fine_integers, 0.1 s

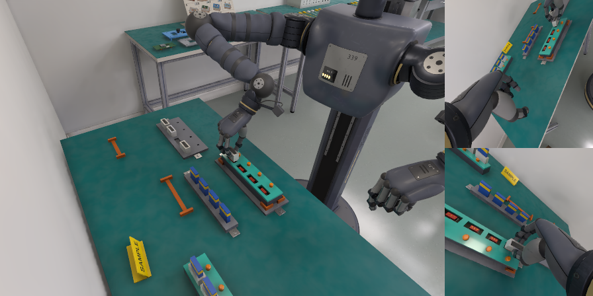R 449 -119 76, 1 0 -100, 99 -17 1, 14, tips 15 32 124, 24 61 125, 6 62 125, -11 43 56, -22 42 50. L 410 317 183, -1 1 -100, -74 67 2, 27, tips 15 -18 124, 15 -76 125, 7 -43 74, -10 -40 66, -21 -39 59. Base. Camera 919 356 646, -51 -57 -64, -75 66 1
44938,-11914,7565,23904,20225,105,1408,1450,3236,12380,2391,6097,12544,611,6190,12474,-1055,4323,5563,-2211,4204,5039,40967,31653,18284,12659,-28701,-231,2692,1518,-1774,12412,1511,-7585,12539,666,-4348,7385,-1014,-4006,6598,-2111,-3908,5936,0,0,0

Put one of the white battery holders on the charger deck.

44945,-11908,7255,23944,20156,37,24,1810,6157,11099,2111,4561,11943,543,4889,11879,-1032,4268,5588,-2171,4201,5034,40971,31674,18279,12658,-28701,-226,2706,1530,-1753,12413,1510,-7567,12537,664,-4348,7394,-1020,-4003,6587,-2160,-3885,5967,6,0,2
